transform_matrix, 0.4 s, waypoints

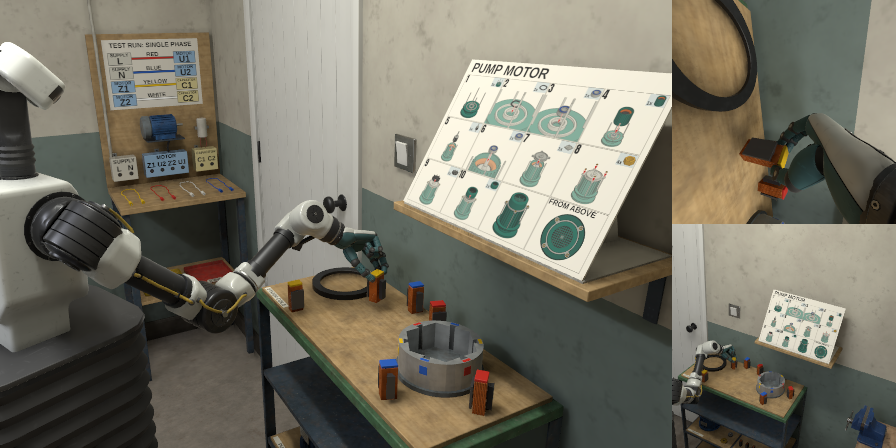R 656 -365 112, 3 -68 -73, 100 3 1, 26, tips 16 26 124, 23 67 125, 6 67 125, -10 43 56, -22 41 51. Base. Camera -407 -1092 693, 74 59 -33, 62 -78 -1
matrix: -0.009 1.000 0.028 0.656 0.732 0.026 -0.681 -0.365 -0.681 0.014 -0.732 0.112; gripper: 0.026; thumb: 0.016 0.026 0.124; index: 0.023 0.067 0.125; middle: 0.006 0.067 0.125; ring: -0.010 0.043 0.056; little: -0.022 0.041 0.051
base: 0.000 0.000 0.000

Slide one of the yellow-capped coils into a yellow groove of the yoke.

matrix: -0.185 0.969 0.164 0.616 0.710 0.247 -0.660 -0.474 -0.680 -0.006 -0.733 0.151; gripper: 0.012; thumb: 0.017 0.050 0.116; index: 0.023 0.055 0.122; middle: 0.006 0.054 0.120; ring: -0.010 0.044 0.056; little: -0.021 0.042 0.051
